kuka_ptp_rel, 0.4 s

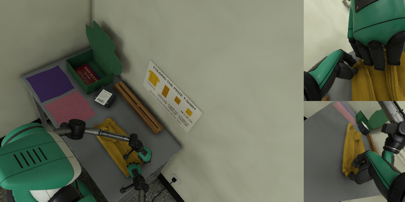R joints 43 61 -69 108 84 -32 -43, 425 -127 35, 17 11 -98, 31 94 16, 26, tips 15 27 124, 21 67 125, 4 67 125, -13 68 122, -28 69 109. L joints 56 3 -66 58 60 -51 -32, 538 -112 26, 11 5 -99, -29 96 2, 1, tips 17 -43 122, 21 -60 125, 4 -59 125, -13 -54 122, -27 -56 109. Torso joints 313. Base. Camera 7 -356 1534, 48 30 -82, 74 -64 19

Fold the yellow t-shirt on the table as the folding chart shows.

R: PTP_REL {A1 -1.03, A2 1.66, A3 1.00, A4 -0.10, A5 5.11, A6 0.87, A7 -5.36}
R: GRIP(41.4)
R: SET_thumb({thumb_x -0.2, thumb_y -6.9, thumb_z 0.1})
R: SET_index({index_x 0.0, index_y 6.0, index_z 0.0})
R: SET_middle({middle_x 0.0, middle_y 7.2, middle_z 0.0})
R: SET_ring({ring_x 0.0, ring_y 7.1, ring_z 0.0})
R: SET_little({little_x 0.0, little_y 7.2, little_z 0.1})
L: GRIP(0.0)
